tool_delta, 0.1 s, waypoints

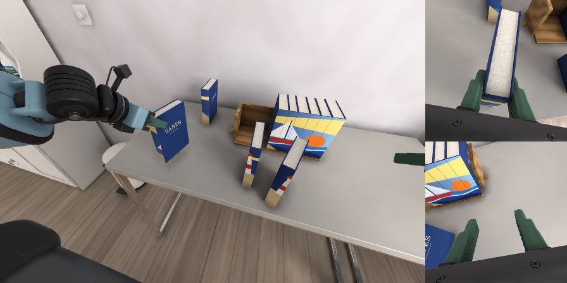R 405 237 200, 23 68 69, 95 0 -32, 52. L -160 271 381, 39 70 59, 84 -1 -54, 30. Base. Head 17 42. Camera 463, 0 67 74, 100 0 0

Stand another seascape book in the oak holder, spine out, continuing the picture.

R501500500500500500500 L529511501499502502489 B500500500 E501498
